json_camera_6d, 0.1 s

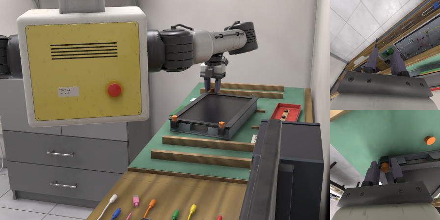R 198 -90 1907, 2 95 31, 91 12 -41, 31. L -219 -49 1668, 2 95 31, 91 -14 39, 34. Base. Camera 586, -2 -95 -31
{"right": {"position": [0.198, -0.090, 1.907], "rotation": [0.425, -0.289, 0.858, 0.905, 0.119, -0.408], "gripper": 0.031}, "left": {"position": [-0.219, -0.049, 1.668], "rotation": [-0.415, -0.275, 0.867, 0.910, -0.144, 0.390], "gripper": 0.034}, "base": [0.000, 0.000, 0.000]}

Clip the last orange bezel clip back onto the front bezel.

{"right": {"position": [0.198, -0.090, 1.907], "rotation": [0.425, -0.286, 0.859, 0.905, 0.117, -0.409], "gripper": 0.034}, "left": {"position": [-0.219, -0.049, 1.668], "rotation": [-0.415, -0.275, 0.867, 0.910, -0.144, 0.390], "gripper": 0.034}, "base": [0.000, 0.000, 0.000]}
